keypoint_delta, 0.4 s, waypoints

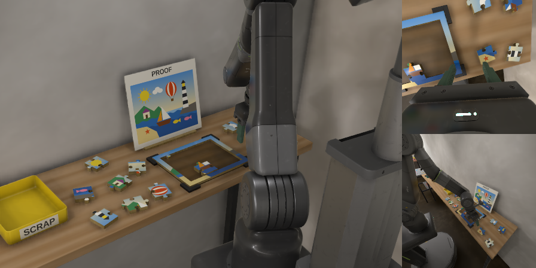R 185 746 1328, -1 97 23, 85 -12 51, 64. Base. Camera 822, 2 49 87, 100 -5 0

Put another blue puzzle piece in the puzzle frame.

R617522608497498456508517438 B500500500
